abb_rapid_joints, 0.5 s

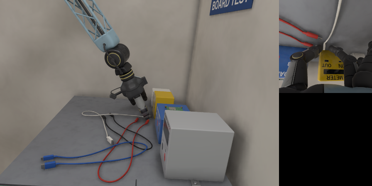R joints -17 72 -26 81 67 10 -117, 937 -43 25, 45 -17 -88, 40 92 3, 17, tips 0 -21 175, 30 124 157, 0 20 178, -30 120 161. Torso joints 677. Camera 413 -744 378, 55 79 -29, 83 -55 7
MoveAbsJ [-16.5,71.8,-25.5,80.9,66.5,9.6,-117.0], vmax, fine, tool0;
g_MoveTo 17.0;
Set_thumb [0.0,-20.7,175.1];
Set_index [30.3,124.4,156.7];
Set_middle [0.0,19.6,177.8];
Set_ring [-30.3,120.2,161.0];
Set_torso [677.3];

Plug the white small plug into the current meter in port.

MoveAbsJ [-20.6,79.4,-41.5,67.2,55.4,38.4,-96.6], vmax, fine, tool0;
g_MoveTo 18.4;
Set_thumb [0.0,-22.0,175.8];
Set_index [30.3,124.0,157.1];
Set_middle [0.0,20.3,177.9];
Set_ring [-30.3,124.9,156.4];
